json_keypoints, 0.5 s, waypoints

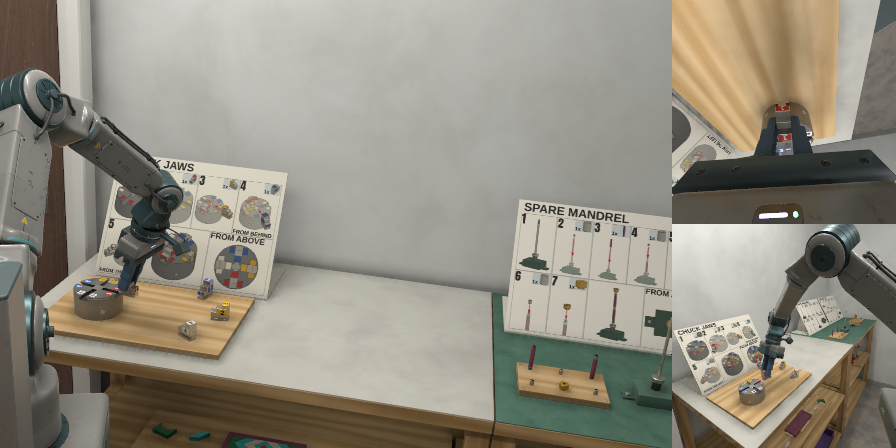R 588 -136 97, 18 30 -94, -86 51 0, 18. Camera -964 -232 799, 92 -20 -34, -18 -98 7
{"arm": {"points": [566.2, -171.8, 209.0, 604.1, -145.3, 96.7, 571.8, -126.0, 96.6]}}

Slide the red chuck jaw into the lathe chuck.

{"arm": {"points": [569.8, -165.4, 200.2, 599.7, -135.3, 87.5, 582.6, -125.0, 87.4]}}
